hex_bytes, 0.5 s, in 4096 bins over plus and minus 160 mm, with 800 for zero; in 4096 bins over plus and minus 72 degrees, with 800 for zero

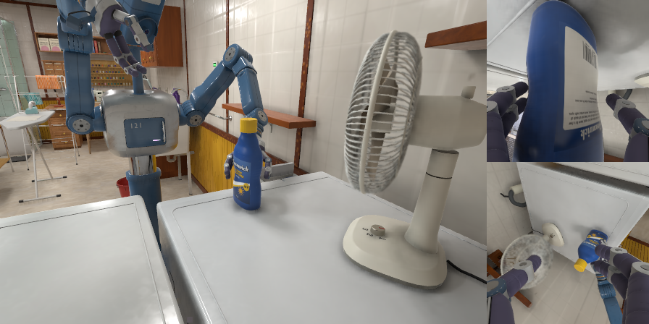R -229 -28 627, 63 76 -15, -50 55 67, 70, tips 0 -44 146, 12 43 147, -12 43 147. L 18 288 746, -12 55 -83, 99 -3 -16, 102, tips 0 60 146, 12 -60 147, -12 -60 147. Camera 518, 1 32 95, 100 -2 0

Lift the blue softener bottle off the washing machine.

8008008008008008007188008008008008008008008008007FE7F681E7C08137AA4218007E8801800828800800828800
